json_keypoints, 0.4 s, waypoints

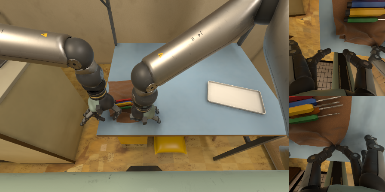R 382 9 29, 12 5 -99, 12 -99 -4, 0, tips 0 -13 145, 23 78 145, 0 3 146, -23 77 146. L 370 153 62, -14 -3 -99, 10 -100 2, 31, tips 0 25 144, 23 -100 132, 0 -23 147, -23 -102 129. Base. Camera 126 1 576, 57 -1 -82, -1 -100 0
{"right": {"points": [368.0, 3.0, 148.3, 380.9, 18.9, 29.7, 383.3, -0.9, 28.9], "thumb": [0.0, -12.8, 145.0], "index": [23.0, 77.9, 145.3], "middle": [0.0, 3.2, 146.2], "ring": [-23.0, 77.3, 145.5]}, "left": {"points": [387.4, 156.5, 180.7, 372.9, 127.4, 62.4, 368.1, 177.7, 61.4], "thumb": [0.0, 25.2, 144.5], "index": [23.0, -100.0, 131.5], "middle": [0.0, -23.0, 146.8], "ring": [-23.0, -102.0, 129.4]}, "base": [0.0, 0.0, 0.000]}

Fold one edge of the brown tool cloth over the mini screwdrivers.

{"right": {"points": [368.5, 1.9, 146.9, 381.4, 18.1, 28.3, 383.8, -2.1, 27.6], "thumb": [0.0, 15.4, 129.4], "index": [23.0, 77.8, 145.4], "middle": [0.0, -33.3, 118.8], "ring": [-23.0, 77.2, 145.6]}, "left": {"points": [410.5, 132.3, 168.2, 389.6, 113.9, 49.9, 390.9, 152.6, 50.0], "thumb": [0.0, 20.6, 144.3], "index": [23.0, -103.4, 128.2], "middle": [0.0, -16.8, 145.8], "ring": [-23.0, -102.3, 129.2]}, "base": [0.0, 0.5, 0.000]}
